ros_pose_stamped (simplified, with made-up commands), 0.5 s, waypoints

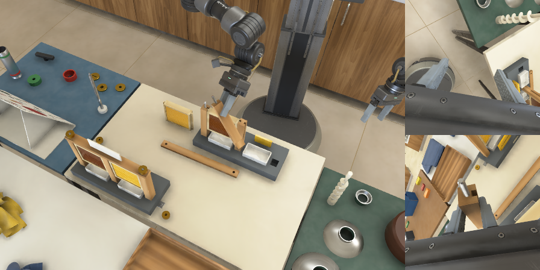R 689 -220 316, 68 -23 -69, -66 -59 -46, 26. L 471 296 189, 33 -19 -93, 58 -73 36, 86. Base. Camera 1404 -72 1210, -55 -17 -82, -28 96 -1
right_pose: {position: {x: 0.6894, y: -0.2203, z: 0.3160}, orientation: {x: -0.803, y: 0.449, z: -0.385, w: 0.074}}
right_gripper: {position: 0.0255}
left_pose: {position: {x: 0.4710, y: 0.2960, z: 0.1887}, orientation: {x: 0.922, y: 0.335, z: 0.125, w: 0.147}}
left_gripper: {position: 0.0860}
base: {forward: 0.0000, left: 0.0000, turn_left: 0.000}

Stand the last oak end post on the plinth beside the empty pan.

right_pose: {position: {x: 0.6674, y: -0.0730, z: 0.2561}, orientation: {x: -0.875, y: 0.200, z: -0.441, w: -0.007}}
right_gripper: {position: 0.0000}
left_pose: {position: {x: 0.4708, y: 0.2961, z: 0.1886}, orientation: {x: 0.922, y: 0.335, z: 0.125, w: 0.148}}
